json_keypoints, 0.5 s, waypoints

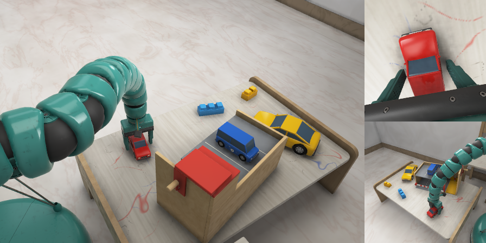R 559 170 275, 0 0 -100, -99 17 0, 82. Camera 245 -577 1127, 42 61 -68, 84 -54 3
{"arm": {"points": [559.5, 170.1, 395.1, 609.2, 161.1, 274.9, 508.8, 178.4, 275.2]}}

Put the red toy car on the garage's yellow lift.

{"arm": {"points": [558.6, 169.5, 393.3, 589.1, 164.0, 273.3, 528.0, 174.5, 273.3]}}
